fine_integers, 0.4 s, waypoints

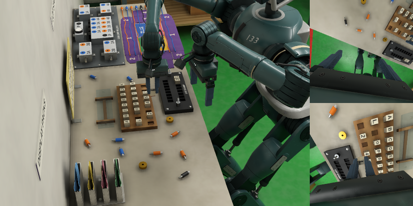R 447 -52 96, 0 0 -100, 98 -19 0, 19. L 360 188 239, 0 0 -100, 0 -100 0, 110. Base. Camera 830 1209 1083, -23 -75 -62, -95 31 -2
44714,-5237,9563,24165,20032,-14,1873,36040,18753,23925,31406,13,-4,11000,0,0,0

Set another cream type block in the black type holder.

32190,-13571,8555,24161,20046,-7,0,36038,18755,23922,31414,15,2,11000,-17,-7,0
